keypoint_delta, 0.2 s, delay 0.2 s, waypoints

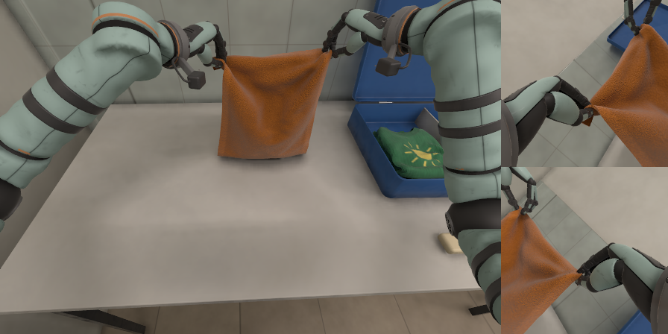R 162 176 465, -32 80 50, -44 -59 68, 0, tips 11 36 103, 16 50 106, 3 42 102. L -60 195 459, 27 81 52, -37 59 -72, 0, tips 12 -37 102, 16 -48 105, 3 -48 104. Base. Head -3 36. Camera 508, 1 75 66, 100 -1 0

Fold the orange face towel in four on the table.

R499518473502503494502505494t504519491i501481492m500499500 L502518473496503494496505494t503484492i501514494m501506497 B500499500 E503502
